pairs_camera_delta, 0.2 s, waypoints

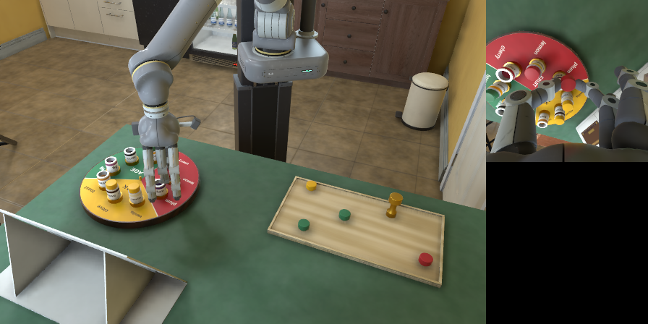R -205 26 1045, 1 83 56, 12 56 -82, 21, tips 0 -21 173, 30 94 177, 0 23 177, -30 94 176. Base. Camera 769, -1 -80 -60

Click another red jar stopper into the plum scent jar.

position x=-25 y=-1 z=+10 rotation rx=+0.0 ry=+0.0 rz=+0.2 grip=-15 thumb thumb_x=+0 thumb_y=+23 thumb_z=-11 index index_x=+0 index_y=-2 index_z=+1 middle middle_x=+0 middle_y=-43 middle_z=-24 ring ring_x=+0 ring_y=-2 ring_z=+1 | base forward=+0 left=+0 turn_left=+0.0
